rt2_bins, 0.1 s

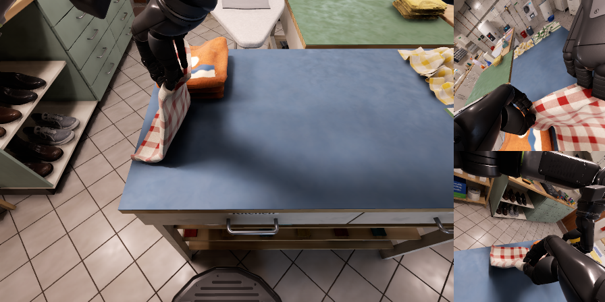R 424 98 1079, 0 0 -100, 71 71 0, 0, tips 16 43 123, 21 57 125, 4 55 125, -13 51 122, -27 53 109. L 589 108 1078, 0 0 -100, -27 96 -1, 0, tips 16 -41 123, 21 -56 125, 4 -57 125, -13 -52 122, -28 -54 109. Base. Head 0 49. Camera 121 1 1306, 58 0 -82, 0 -100 0

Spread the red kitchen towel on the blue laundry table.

0 126 133 134 128 128 128 255 128 128 128 128 128 128 128 128 128 128 128 128 128 128 128 126 132 134 128 128 127 254 128 128 128 128 128 128 128 128 128 128 128 128 128 128 128 128 128 128 128 128
